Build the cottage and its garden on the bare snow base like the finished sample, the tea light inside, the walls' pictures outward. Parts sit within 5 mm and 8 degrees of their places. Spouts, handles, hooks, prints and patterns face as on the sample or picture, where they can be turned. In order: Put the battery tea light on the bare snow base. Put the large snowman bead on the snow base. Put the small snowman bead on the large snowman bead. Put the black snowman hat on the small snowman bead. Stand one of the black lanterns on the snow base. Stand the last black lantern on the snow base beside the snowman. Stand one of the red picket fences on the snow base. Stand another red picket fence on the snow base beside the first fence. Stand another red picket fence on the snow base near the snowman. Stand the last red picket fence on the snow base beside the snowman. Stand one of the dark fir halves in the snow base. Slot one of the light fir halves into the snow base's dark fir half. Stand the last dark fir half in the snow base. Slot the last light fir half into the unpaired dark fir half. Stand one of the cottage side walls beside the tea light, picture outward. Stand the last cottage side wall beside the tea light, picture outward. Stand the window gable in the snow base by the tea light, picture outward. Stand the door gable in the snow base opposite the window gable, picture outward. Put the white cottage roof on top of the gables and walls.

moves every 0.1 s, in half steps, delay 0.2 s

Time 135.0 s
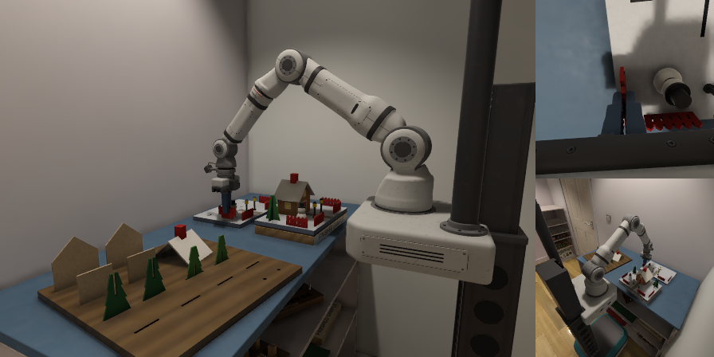C510 R463585552501600499549500587003e521461519

R500506500
R500512500
R500512500
R500508502
R500508500
R500510500
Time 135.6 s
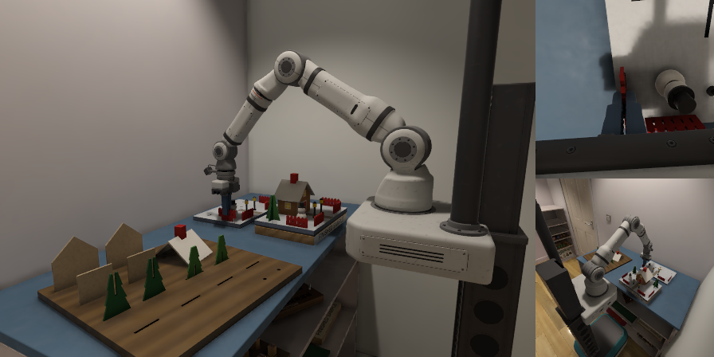C510 R463587553501600499549500587003e520463519

R500512500
R500516500
R500516500
R500516500
hold
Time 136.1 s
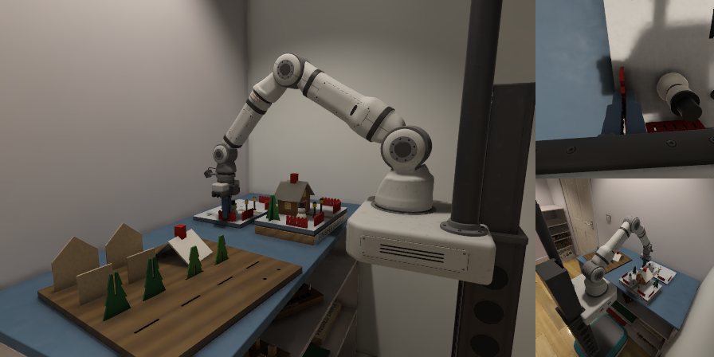C510 R463590553501600499549500587003e519465520

hold
R500510500500500500517
hold
hold
hold
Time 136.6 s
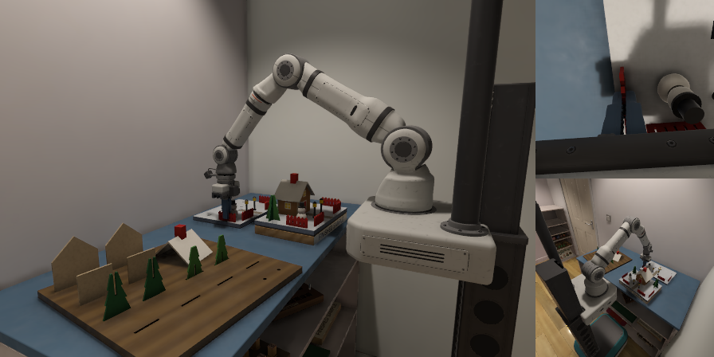C510 R463592553501600499549500587012e518465520

hold
hold
hold
hold
hold
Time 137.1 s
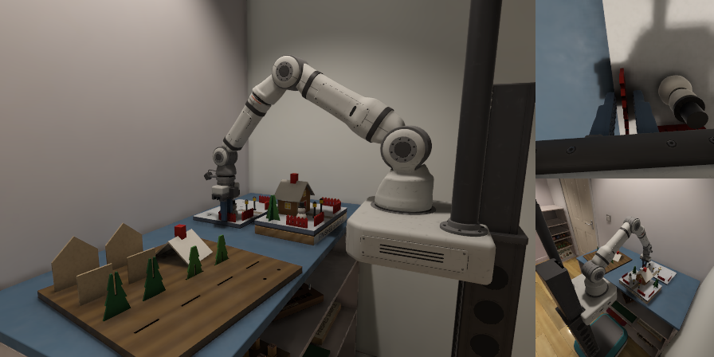C510 R463592553501600499549500587020e518466520

R500486500
R500468498
R500442492500498500500
R498422479500494500500
R492418449500484500500
R487428416500474500500
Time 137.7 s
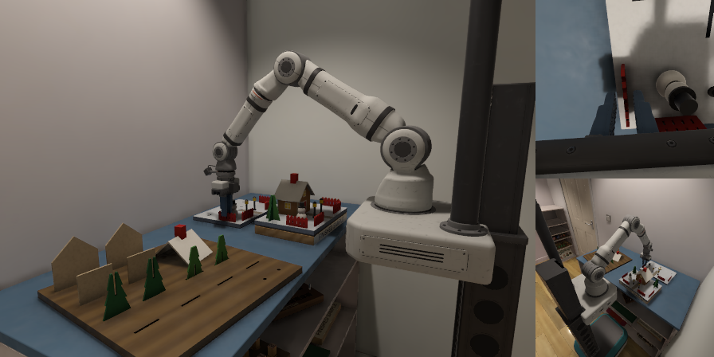C510 R463583552500600500548500588020e522459517

R481446388500466500500
R479466377500460500500
R480482373500458500500
R478490371500460500500
R478494371498460500500
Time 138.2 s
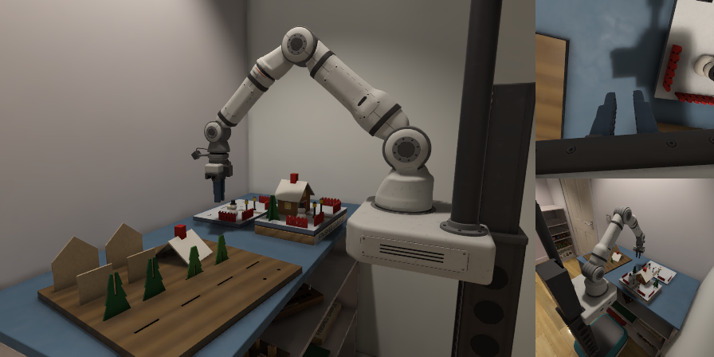C510 R458569527500600500522500598020e524448500

R480494371498460500500
R480494371498458500500
R478496371500458500500
R478496371500460500500
R480496371500460500500
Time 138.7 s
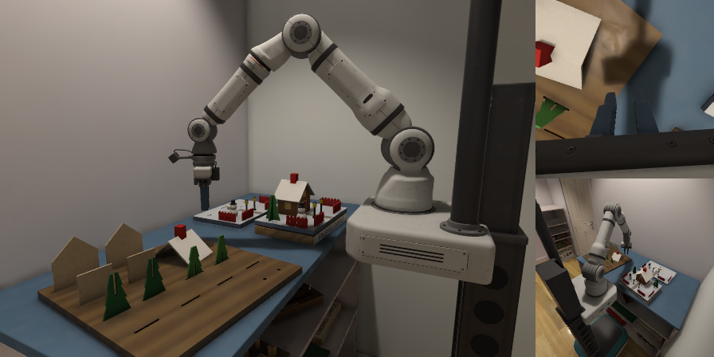C510 R452567493500600500484500599020e522447483

R478494373498460500500
R478496371498458500500
R478496371498458500500
R480496371500460500500
R480494373500460500500
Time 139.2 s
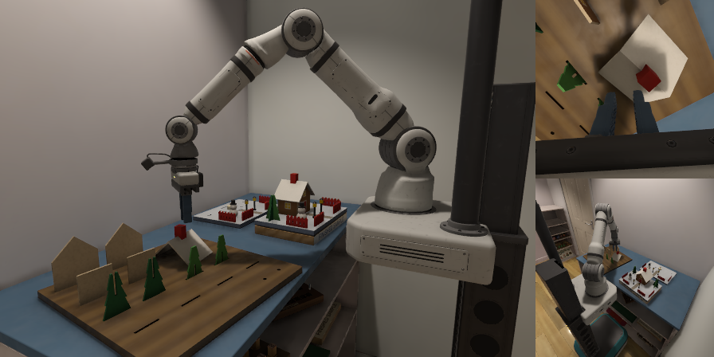C510 R446566459501600500449500586020e519451466

R479496375498460500500
R481502386498464500500
R485510405498470502500
R490518439500480502500
R494520470500490500500
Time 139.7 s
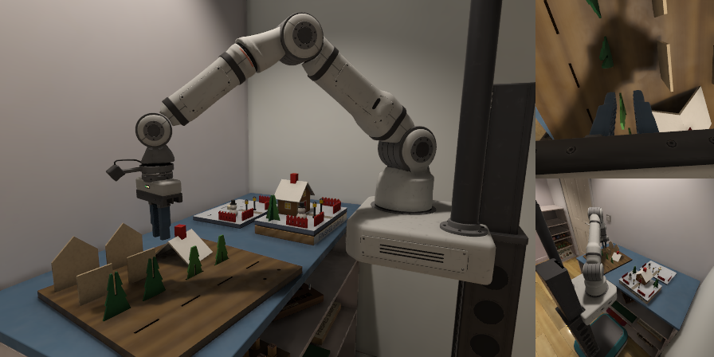C510 R441566427501600500422501563020e515459451

R498514491
hold
hold
hold
R500500500
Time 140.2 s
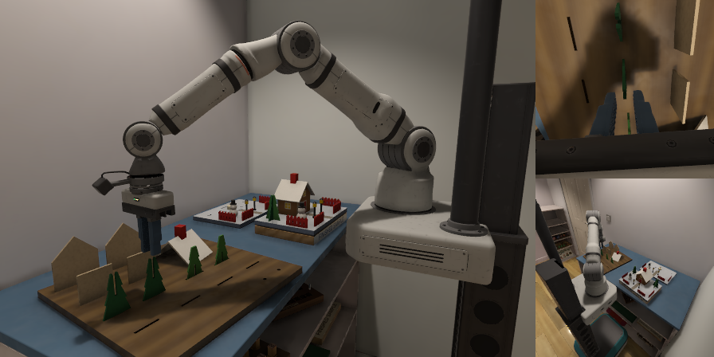C510 R440569421501600500418501557020e514462448

hold
R500506500
R500518500
R500534500
R500548500
R500546500
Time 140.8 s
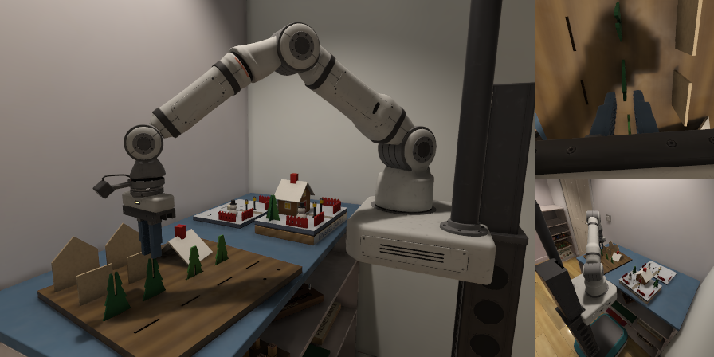C510 R440573421501600500418501558020e513464448

R500530500
R500514500
hold
hold
R500498500500500502480
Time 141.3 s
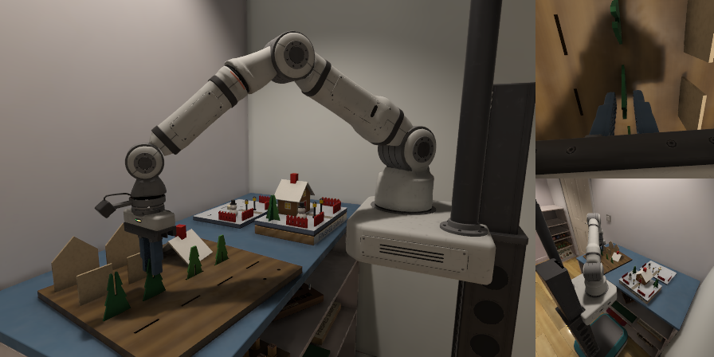C510 R440580421501600500418501558020e510467447

hold
R502498500500500500500
hold
R500500500
hold
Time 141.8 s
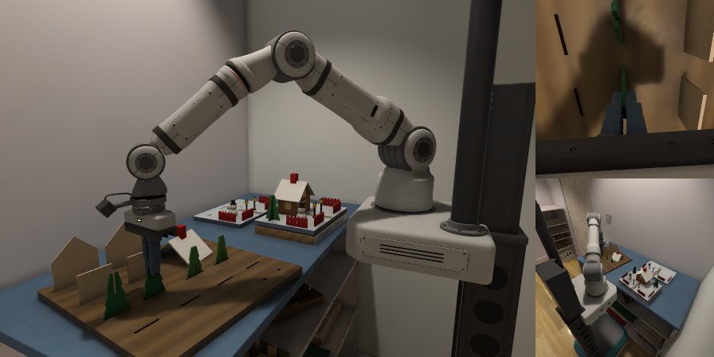C510 R440580421501600500418501558004e511467447

hold
R500482500
R500460500
R503432507
R504414519
R508406551
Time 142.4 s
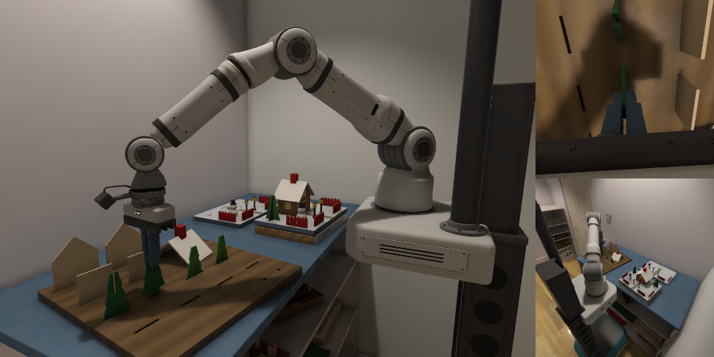C510 R440572421501600500418500558004e513463448

R513412583
R518430610500498500500
R519450625
R519470631500498498500
R521482633500498498500
